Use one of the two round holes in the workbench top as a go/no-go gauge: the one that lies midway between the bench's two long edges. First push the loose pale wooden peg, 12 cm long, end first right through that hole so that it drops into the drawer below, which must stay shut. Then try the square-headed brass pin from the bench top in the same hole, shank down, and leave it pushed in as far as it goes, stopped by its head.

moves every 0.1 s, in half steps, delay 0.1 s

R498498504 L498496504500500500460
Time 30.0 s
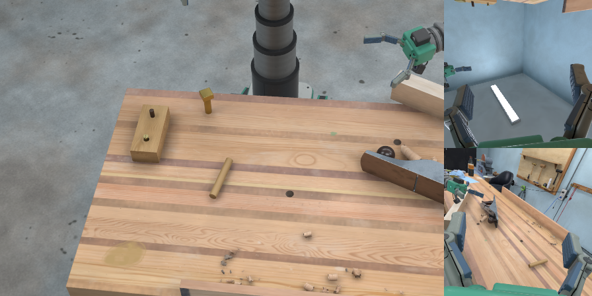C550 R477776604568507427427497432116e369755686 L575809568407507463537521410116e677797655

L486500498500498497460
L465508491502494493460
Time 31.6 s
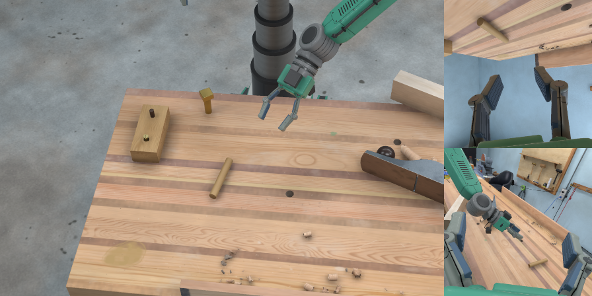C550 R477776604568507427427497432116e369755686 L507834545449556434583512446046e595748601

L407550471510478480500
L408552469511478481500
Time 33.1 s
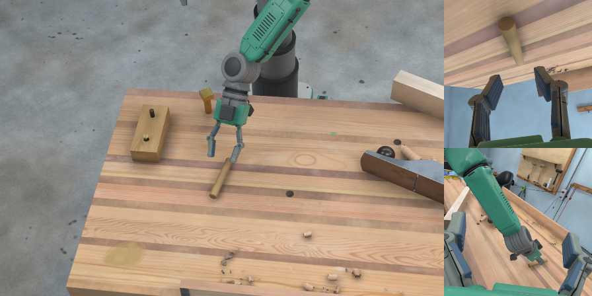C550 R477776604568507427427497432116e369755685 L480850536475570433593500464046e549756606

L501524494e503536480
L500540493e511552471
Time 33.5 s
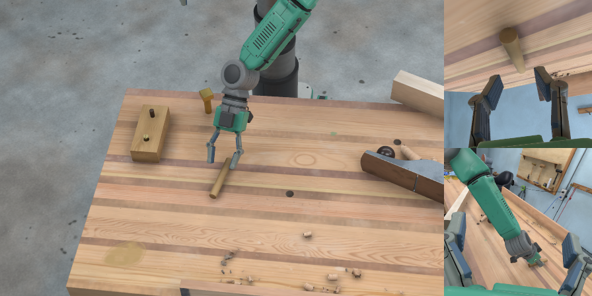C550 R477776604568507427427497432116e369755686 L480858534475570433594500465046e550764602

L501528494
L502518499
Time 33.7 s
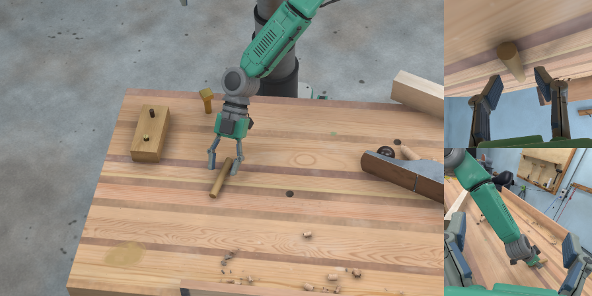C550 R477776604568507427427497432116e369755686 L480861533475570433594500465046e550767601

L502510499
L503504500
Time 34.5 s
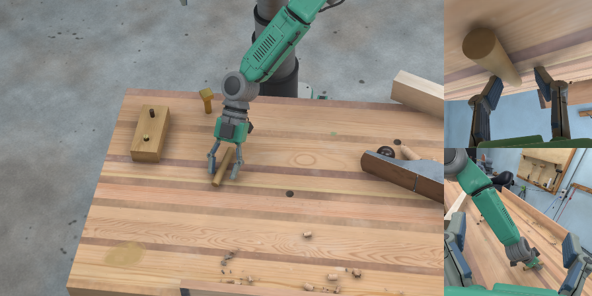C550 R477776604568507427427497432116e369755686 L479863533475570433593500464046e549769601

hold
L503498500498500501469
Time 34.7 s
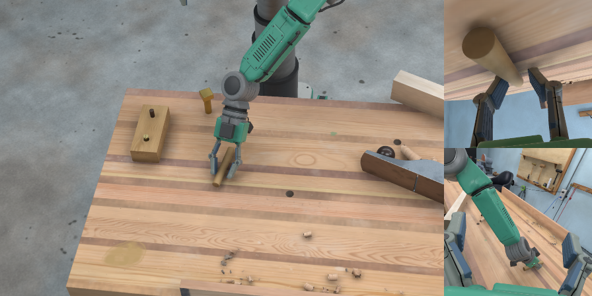C550 R477776604568507427427497432116e369755686 L479863533475570433593500464019e549769601

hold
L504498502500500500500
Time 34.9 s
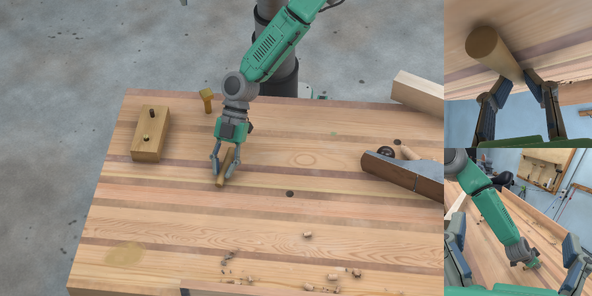C550 R477776604568507427427497432116e369755686 L479863533475569433593500464019e549769601

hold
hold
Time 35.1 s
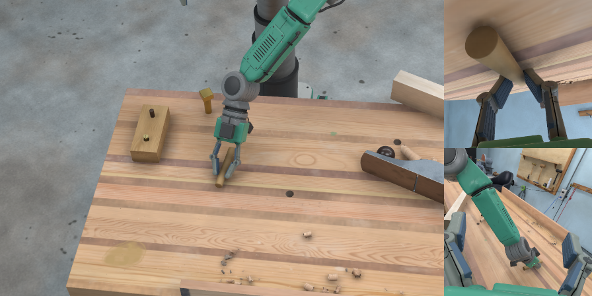C550 R477776604568507427427497432116e369755686 L479863533475570433593500464019e549769601

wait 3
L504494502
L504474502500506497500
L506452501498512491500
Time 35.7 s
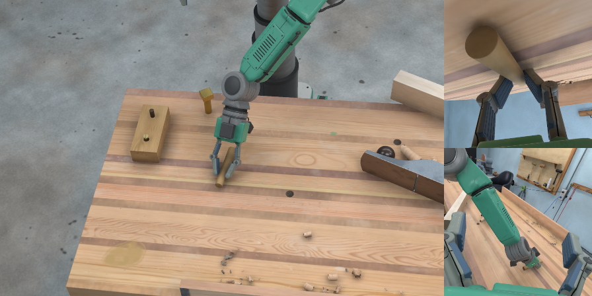C550 R477776604568507427427497432116e369755686 L480862533474570433593499463019e550768601

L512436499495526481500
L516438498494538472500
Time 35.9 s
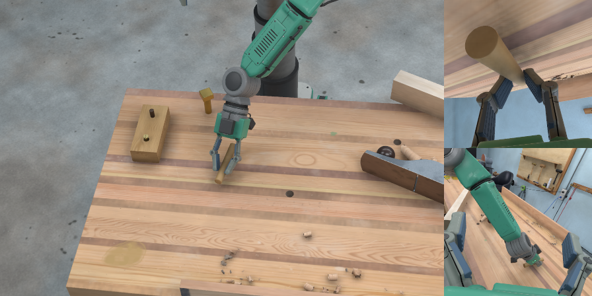C550 R477776604568507427427497432116e369755686 L480856533473571434590493456019e551763603

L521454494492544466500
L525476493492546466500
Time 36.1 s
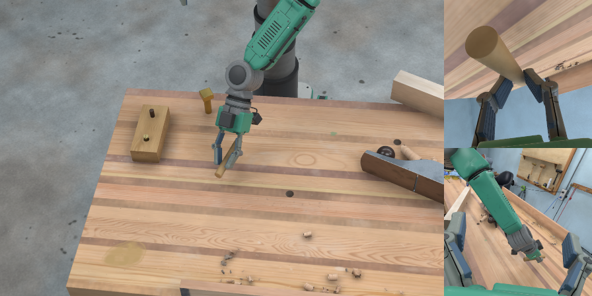C550 R477776604568507427427497432116e369755685 L482851532472572437580481443019e552758604

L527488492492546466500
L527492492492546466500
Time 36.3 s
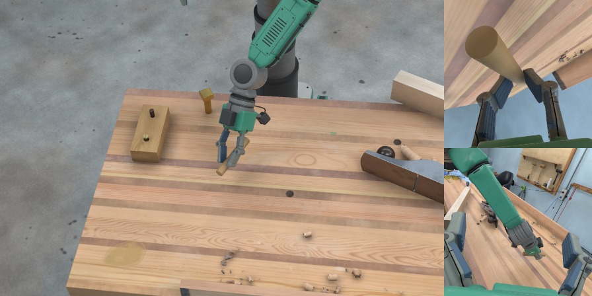C550 R477776604568507427427497432116e369755686 L484850531470574439567471432019e554756604

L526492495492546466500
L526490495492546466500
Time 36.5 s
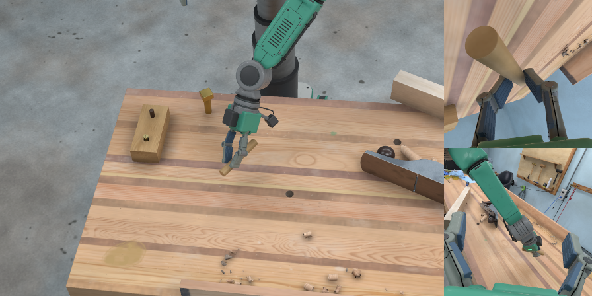C550 R477776604568507427427497432116e369755686 L487849530470576442551462423019e557756603

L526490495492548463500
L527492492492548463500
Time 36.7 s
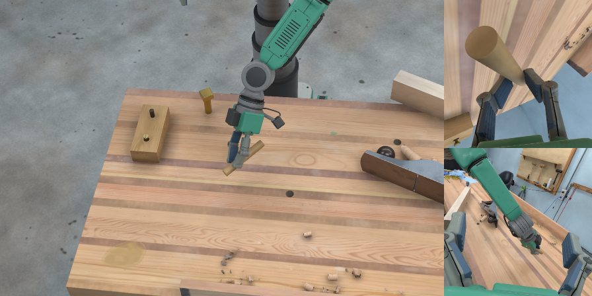C550 R477776604568507427427497432116e369755686 L489848529470578445533454417019e561756601

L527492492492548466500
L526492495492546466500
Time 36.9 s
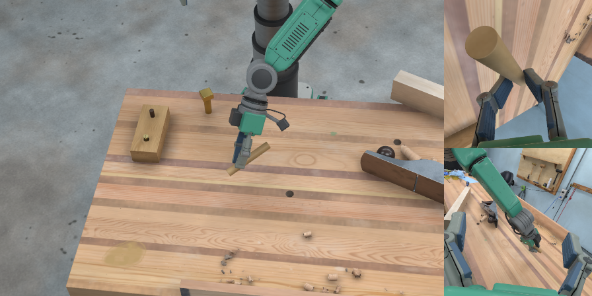C550 R477776604568507427427497432116e369755686 L492848528471580448512449415019e566758599

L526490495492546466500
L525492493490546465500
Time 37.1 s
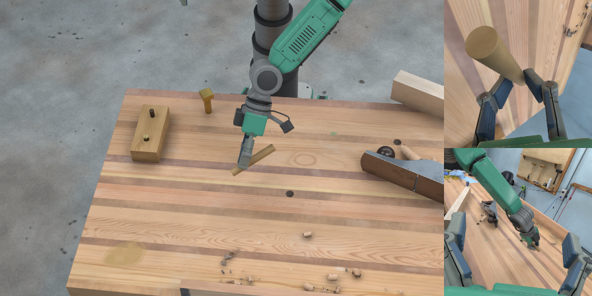C550 R477776604568507427427497432116e369755686 L494847527473582450493446416019e569759597

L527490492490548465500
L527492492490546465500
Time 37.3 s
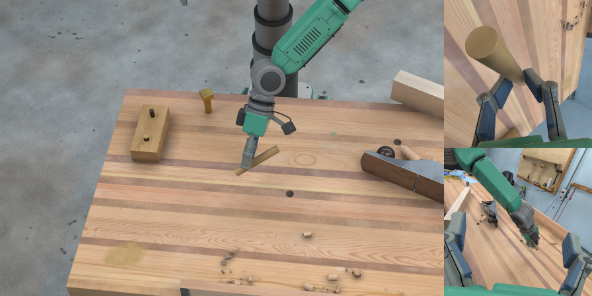C550 R477776604568507427427497432116e369755686 L496847526475584452472446421019e572761596

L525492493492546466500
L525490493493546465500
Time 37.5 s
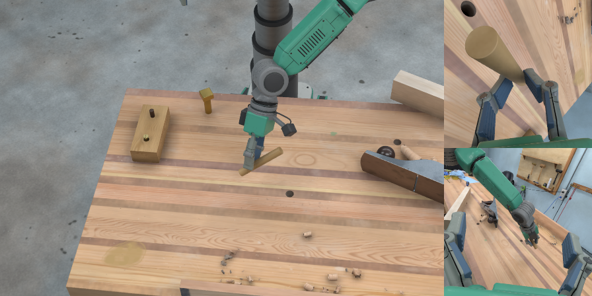C550 R477776604568507427427497432116e369755686 L499846525477585453453448428019e574762595

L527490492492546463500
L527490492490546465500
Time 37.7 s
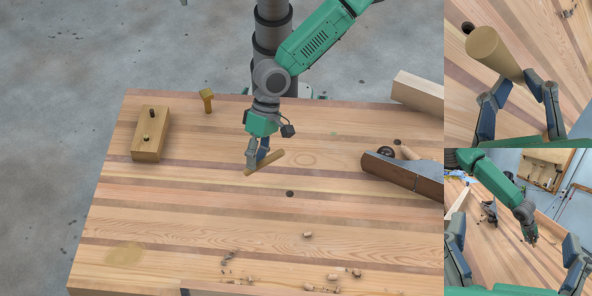C550 R477776604568507427427497432116e369755686 L501845524481587454436454439019e575763595

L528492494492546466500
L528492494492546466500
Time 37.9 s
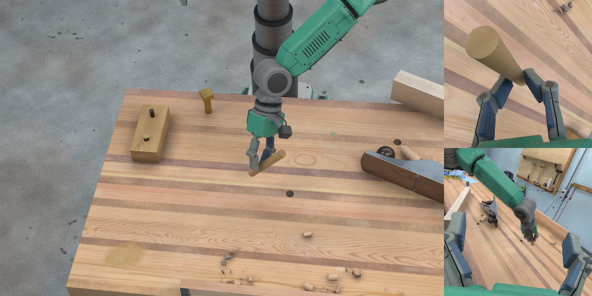C550 R477776604568507427427497432116e369755686 L504845523484588455422461452019e576763595

L525494493492546466500
L527496492490546465500
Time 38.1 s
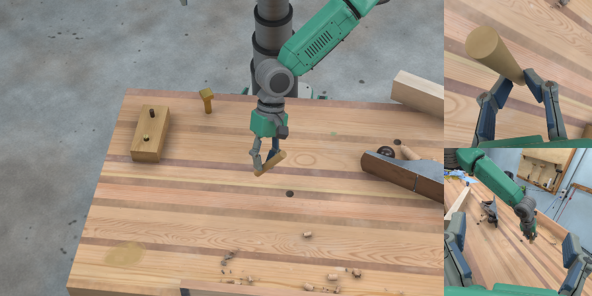C550 R477776604568507427427497432116e369755686 L506844522487588455411470467019e577763594

L527500492492546463500e494506499
L528502491492544466500e494506499
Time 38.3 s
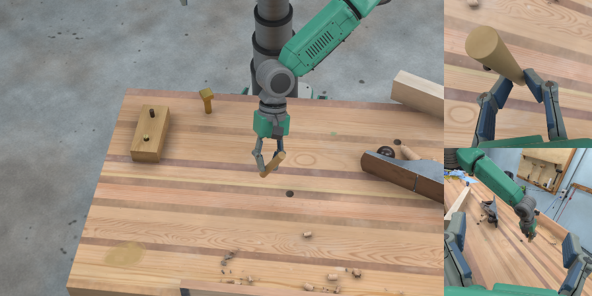C550 R477776604568507427427497432116e369755686 L508844522490588454405478479019e577763594

L522504493494538472500e494506499
L519504495494530479500e498508497
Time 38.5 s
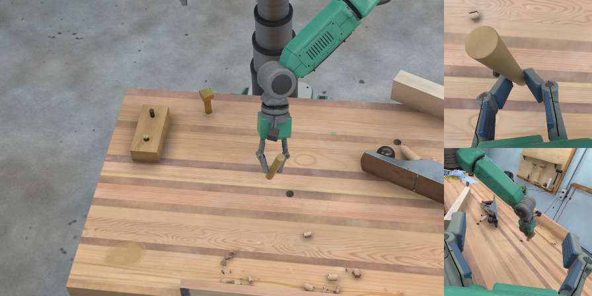C550 R477776604568507427427497432116e369755686 L511845520494588453400491497019e577763594

L515502496496520485500
L512502499497514490500
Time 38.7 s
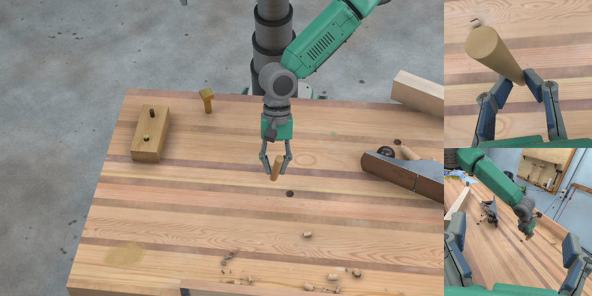C550 R477776604568507427427497432116e369755686 L512846520494588452400496504019e577763594

L507498502498508494500
L504496502
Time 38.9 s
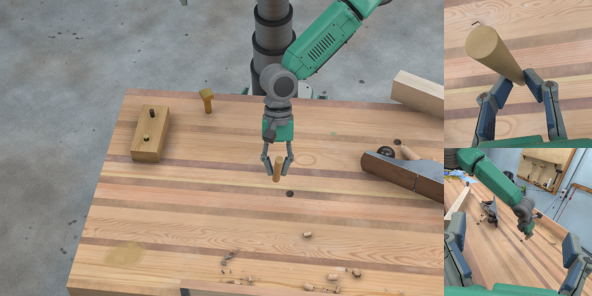C550 R477776604568507427427497432116e369755686 L513846520495587452400500509019e577763594

hold
hold
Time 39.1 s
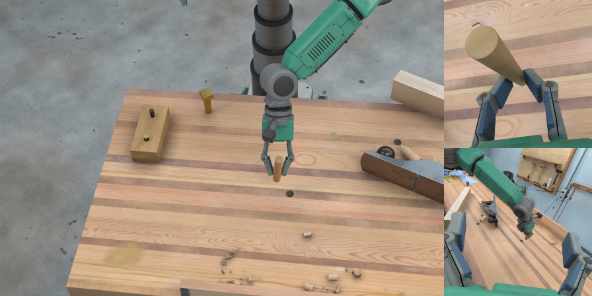C550 R477776604568507427427497432116e369755686 L513846520495587452400500509019e577763594

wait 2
L504496505
L504494505
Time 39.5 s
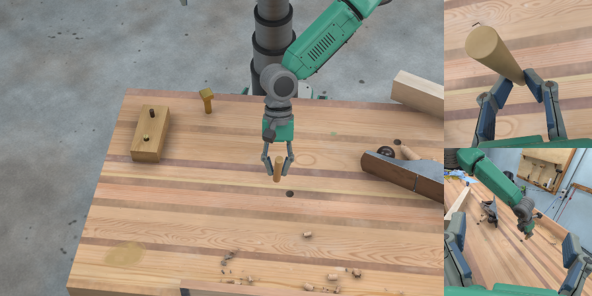C550 R477776604568507427427497432116e369755686 L513846520495587452400500509019e577763594

L505494504
hold
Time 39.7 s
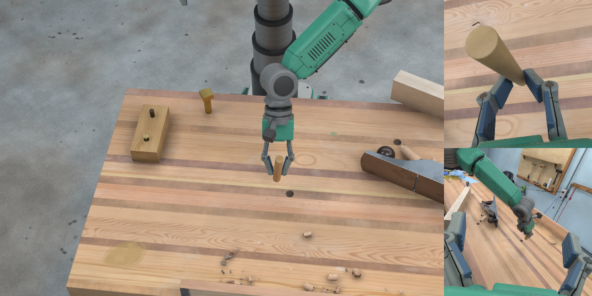C550 R477776604568507427427497432116e369755686 L513846520495587451400500509019e577763594

hold
hold
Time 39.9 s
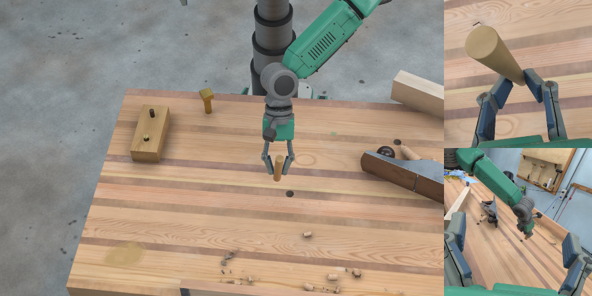C550 R477776604568507427427497432116e369755686 L513846520495587452400500509019e577763594

L510498500503500498500
L516502498506500495500
L522516493509502495500
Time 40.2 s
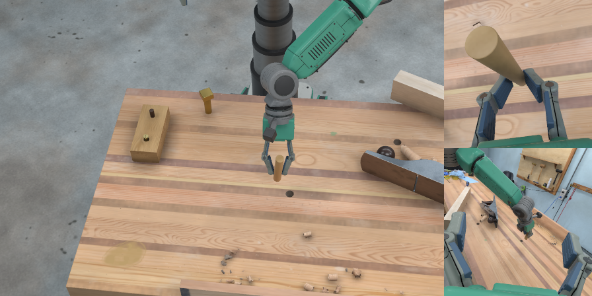C550 R477776604568507427427497432116e369755686 L514846520496588453400501509019e578764594

L524530492508502494500
L525538493508502494500
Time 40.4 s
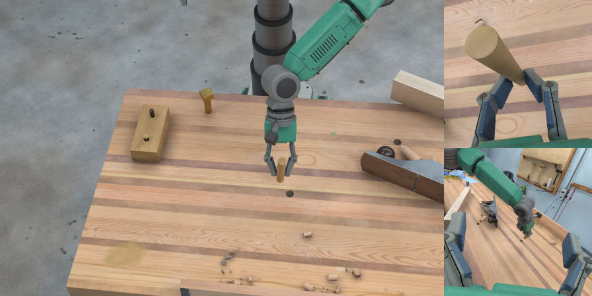C550 R477776604568507427427497432116e369755686 L516848519498590456401502510019e578767593

L522536496508500494500
L518526497506500495500
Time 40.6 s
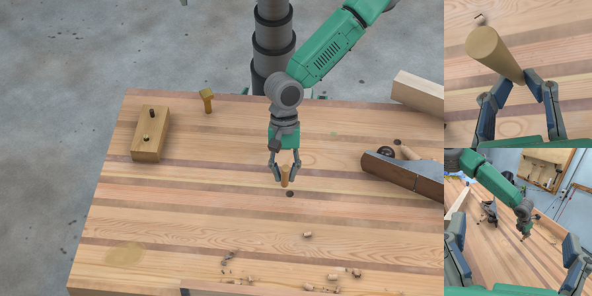C550 R477776604568507427427497432116e369755686 L518853518500591458401504510019e578770592

L512516499505500496500
L506512498
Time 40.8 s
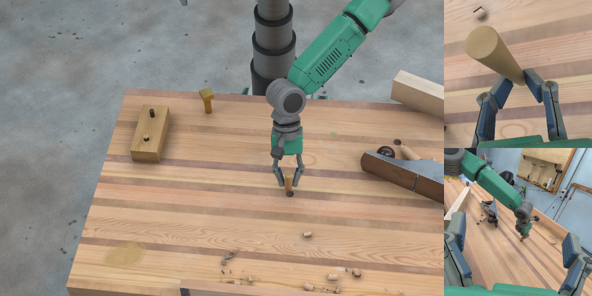C550 R477776604568507427427497432116e369755686 L520855517501592461401506510019e578772592

L505510496
L504506495
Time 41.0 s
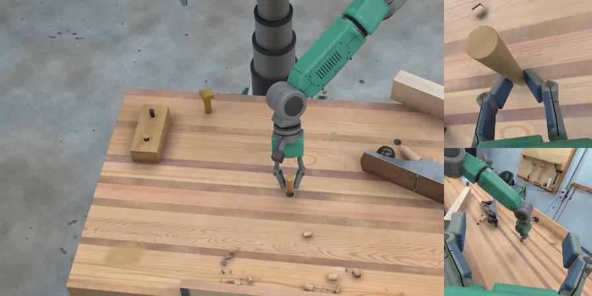C550 R477776604568507427427497432116e369755686 L520857517502592461401506510019e577773591

L504502495
L500502497493500500500
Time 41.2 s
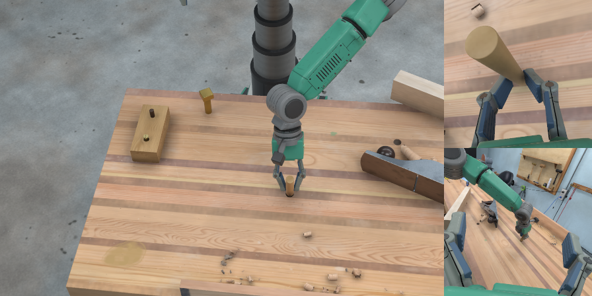C550 R477776604568507427427497432116e369755686 L520858516502592461401506510019e577774591

L501502502486500501500
L502504506477500503500
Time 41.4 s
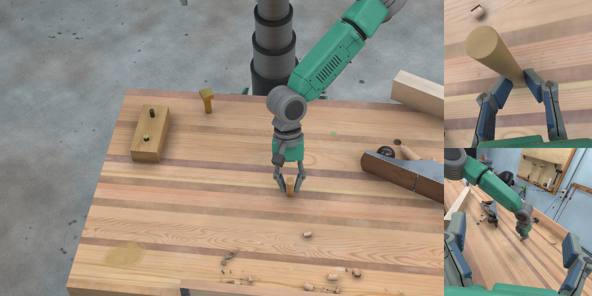C550 R477776604568507427427497432116e369755686 L520858516502591459401507510019e577773591

L504506512471500502500
L504510515468500502500
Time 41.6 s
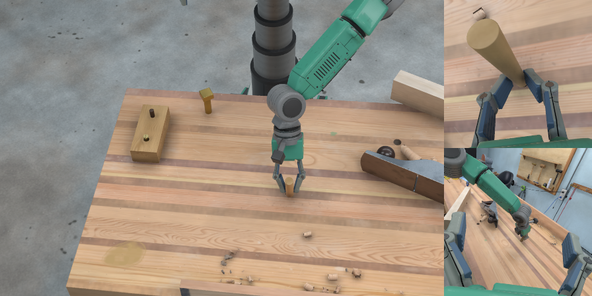C550 R477776604568507427427497432116e369755686 L520859516501587451401507509019e576770592

L504510515470500503500
L504512515475500504500
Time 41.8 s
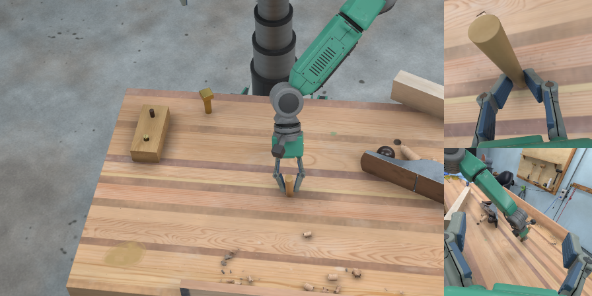C550 R477776604568507427427497432116e369755686 L520860517500580441401507509018e574766594

L504512512481500502500e475496507
L503508510488500501500
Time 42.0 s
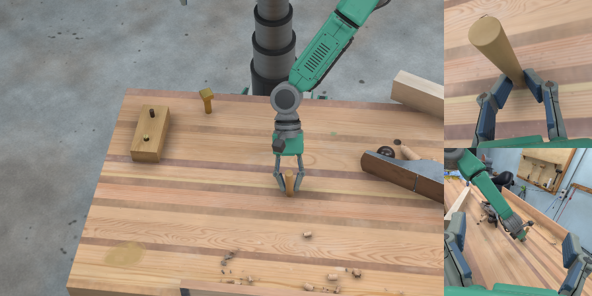C550 R477776604568507427427497432116e369755686 L520861518499575434401506509019e572765594

L503500508493500500500
hold
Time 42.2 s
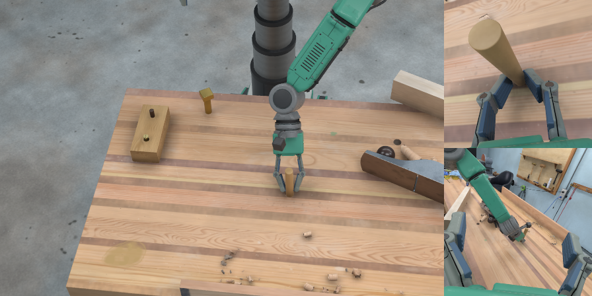C550 R477776604568507427427497432116e369755686 L520862519499573431401507508018e571765595

hold
L502498503
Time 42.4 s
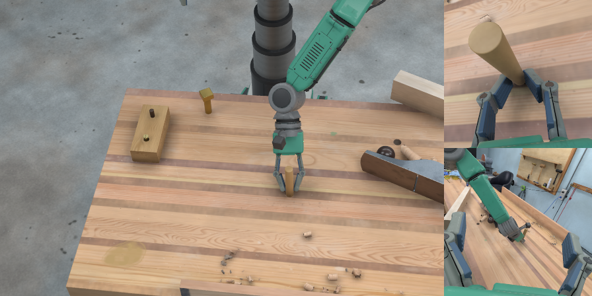C550 R477776604568507427427497432116e369755686 L520862519499572430401507508018e571765595

hold
L502498503500500500535
hold
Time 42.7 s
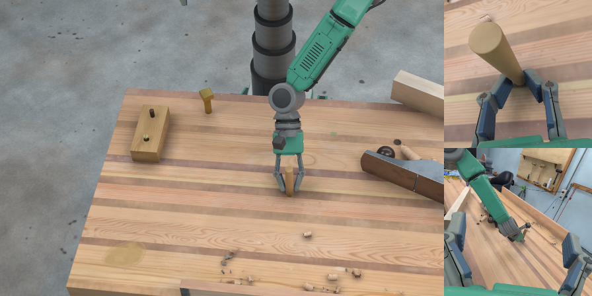C550 R477776604568507427427497432116e369755686 L520862519499572431401507508018e571765595

hold
hold
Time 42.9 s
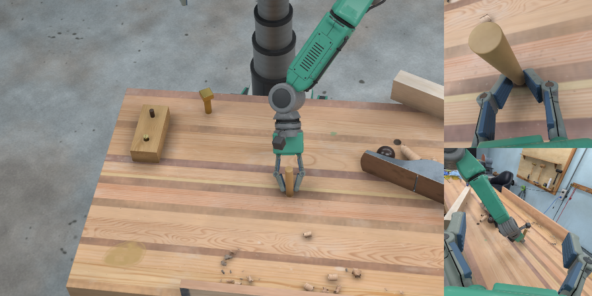C550 R477776604568507427427497432116e369755686 L520862519499572431401507508028e571765595

hold
hold
